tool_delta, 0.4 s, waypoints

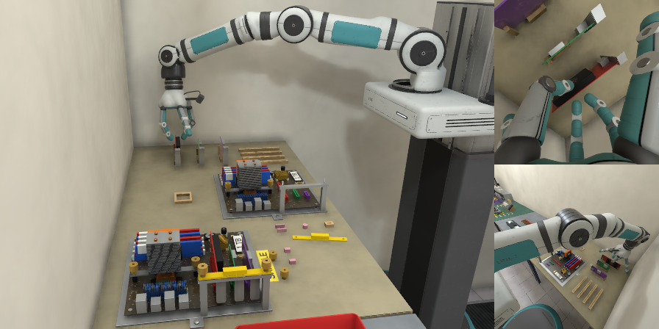R -225 449 1348, 4 97 -23, -98 0 -18, 27, tips 0 -21 147, 113 -37 129, 13 18 147, -12 17 146, -112 -36 129. Base. Camera 1332, 0 38 93, 100 -1 0

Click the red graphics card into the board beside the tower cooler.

R494501516500500501499t500500500i500500500m500500499r500500500l500500500
